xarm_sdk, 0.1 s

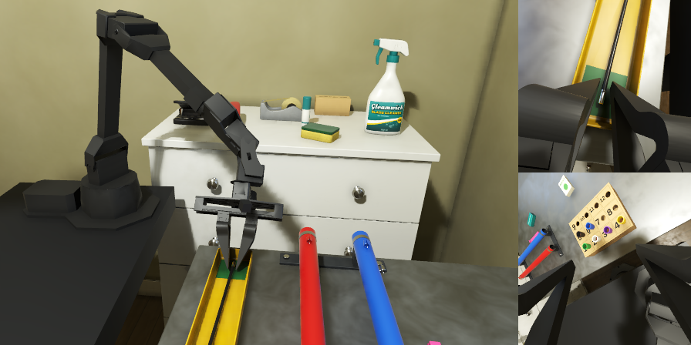R 227 -489 273, 51 17 -84, -33 -87 -37, 66. L 366 186 15, -7 -62 -78, -100 7 4, 12. Camera 403 -340 397, 0 92 -39, 100 1 3
right.set_servo_cartesian([227.2, -489.2, 272.8, -156.1, -23.1, -30.4])
right.set_gripper_position(850)
left.set_servo_cartesian([365.9, 186.3, 15.1, 177.2, -38.6, -92.3])
left.set_gripper_position(156)

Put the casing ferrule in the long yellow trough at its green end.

right.set_servo_cartesian([227.2, -489.3, 272.7, -156.2, -23.0, -30.3])
left.set_servo_cartesian([365.6, 186.5, 15.2, 176.9, -38.5, -92.0])
left.set_gripper_position(245)
